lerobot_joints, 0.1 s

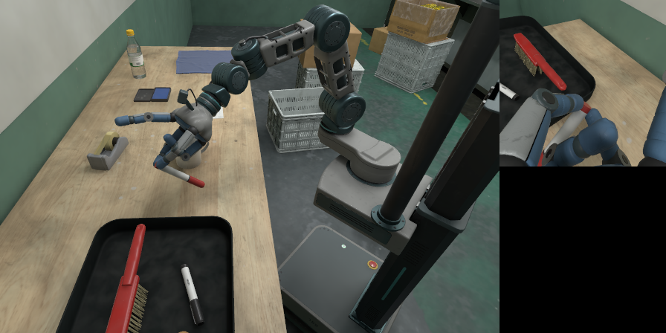R joints 9 -70 18 98 -23 8 111, 389 547 1062, 2 86 -52, 83 -30 -47, 11, tips 0 -12 157, 124 0 138, 0 18 161, 24 0 99. Torso joints 537. Camera -102 816 1507, 48 -58 -65, -75 -66 3
{"j1.pos": 8.9, "j2.pos": -70.0, "j3.pos": 18.0, "j4.pos": 97.8, "j5.pos": -23.4, "j6.pos": 7.8, "j7.pos": 111.4, "grip.pos": 7, "thumb_x.pos": 0.0, "thumb_y.pos": -11.8, "thumb_z.pos": 157.3, "index_x.pos": 123.5, "index_y.pos": 0.0, "index_z.pos": 137.8, "middle_x.pos": 0.0, "middle_y.pos": 17.8, "middle_z.pos": 161.3, "ring_x.pos": 23.6, "ring_y.pos": 0.0, "ring_z.pos": 98.6, "t1.pos": 537.5}

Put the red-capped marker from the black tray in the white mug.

{"j1.pos": 13.2, "j2.pos": -71.9, "j3.pos": 13.9, "j4.pos": 102.6, "j5.pos": -19.0, "j6.pos": 2.3, "j7.pos": 106.3, "grip.pos": 0, "thumb_x.pos": 0.0, "thumb_y.pos": -3.1, "thumb_z.pos": 152.8, "index_x.pos": 123.9, "index_y.pos": 0.0, "index_z.pos": 137.4, "middle_x.pos": 0.0, "middle_y.pos": 4.1, "middle_z.pos": 155.8, "ring_x.pos": 23.5, "ring_y.pos": 0.0, "ring_z.pos": 99.0, "t1.pos": 537.5}
